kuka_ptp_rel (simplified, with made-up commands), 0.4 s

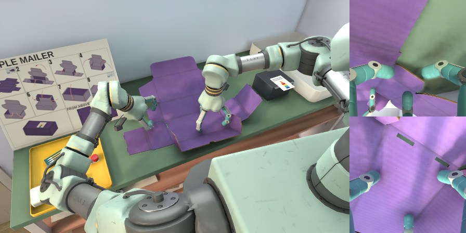R joints 90 19 -103 96 -118 92 45, 486 -51 16, 0 0 -100, -100 -8 0, 100, tips 0 -57 146, 51 30 145, -49 31 145. L joints 46 39 -39 99 -138 94 72, 561 168 24, 29 -49 -82, 54 79 -29, 45, tips 0 31 133, 26 -15 133, -26 -16 133. Torso joints 317. Base. Camera -54 230 665, 67 -18 -73, -26 -97 0

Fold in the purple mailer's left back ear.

R: PTP_REL {A1 0.09, A2 0.01, A3 0.03, A4 0.00, A5 0.08, A6 0.07, A7 -0.07}
R: GRIP(85.3)
L: PTP_REL {A1 -0.31, A2 -2.11, A3 0.32, A4 -1.65, A5 -1.73, A6 0.20, A7 -0.71}
L: GRIP(45.1)
SET_torso({t1 -1.0})
